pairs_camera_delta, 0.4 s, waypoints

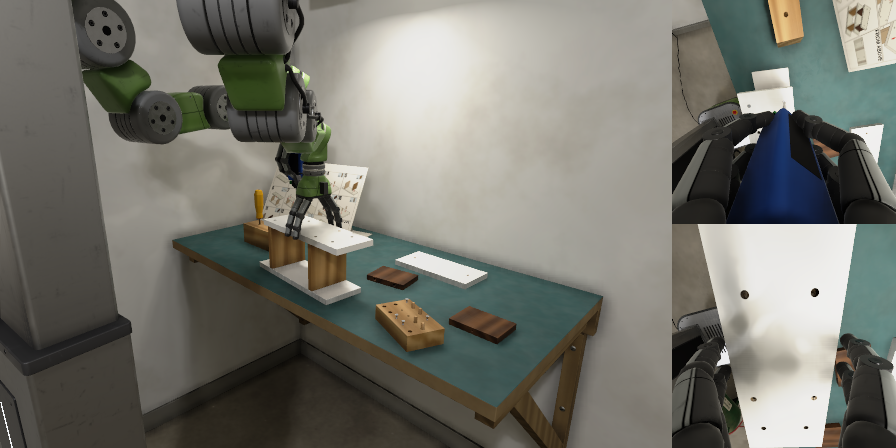R -59 12 1180, 0 96 27, 78 -17 61, 126, tips 18 -75 147, 18 72 147, -18 72 147, -18 -74 146. L -117 -150 1269, 0 96 27, 86 -14 49, 17, tips 21 15 144, 18 -18 145, -18 -17 145, -18 17 145. Base. Camera 503, 0 -96 -28

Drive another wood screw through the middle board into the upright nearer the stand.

R: position x=+1 y=-12 z=-5 rotation rx=+0.3 ry=+0.0 rz=+0.1 thumb thumb_x=+0 thumb_y=-5 thumb_z=-3 index index_x=+0 index_y=+7 index_z=-3 middle middle_x=+0 middle_y=+6 middle_z=-3 ring ring_x=+0 ring_y=-6 ring_z=-3 | L: position x=+7 y=-8 z=-5 rotation rx=-0.4 ry=+0.0 rz=+0.0 grip=-15 thumb thumb_x=-3 thumb_y=-32 thumb_z=-20 index index_x=-2 index_y=+47 index_z=-32 middle middle_x=+0 middle_y=+47 middle_z=-34 ring ring_x=+0 ring_y=-47 ring_z=-34 | base forward=+0 left=+0 turn_left=+0.0
